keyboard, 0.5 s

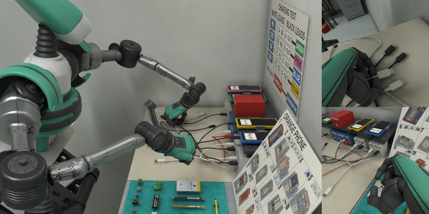R 40 577 1084, -12 76 64, 98 0 19, 6, tips 17 31 106, 18 62 108, 6 43 74, -10 40 66, -21 39 60. L 50 713 1628, 8 92 37, 100 -7 -3, 2, tips 17 -34 107, 18 -59 108, 6 -44 70, -10 -40 62, -21 -40 56. Base. Camera 714, -1 36 93, 100 2 0

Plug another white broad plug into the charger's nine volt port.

L> x2 thumb -1 2 1 index -1 -2 1 middle 0 0 -2 ring 0 0 -3 little -1 1 -2
